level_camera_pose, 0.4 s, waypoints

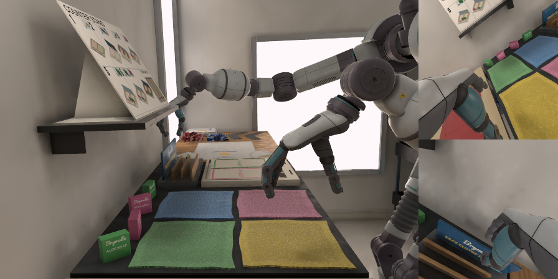R -176 231 1476, 0 100 0, -100 0 7, 37, tips 21 29 153, 30 86 154, 6 87 154. L 193 238 686, 1 100 -1, 100 -1 -6, 119, tips 21 14 152, 30 -130 154, 6 -130 154. Base. Camera 434, -1 18 98, 100 4 0
R456558619500600500400500507037t500500500i500500500m500500500 L548559421501600499600499494119t500500500i500500500m500500500 B500500500

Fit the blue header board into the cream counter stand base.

R452560620500600501400500507038t500499500 L548559422
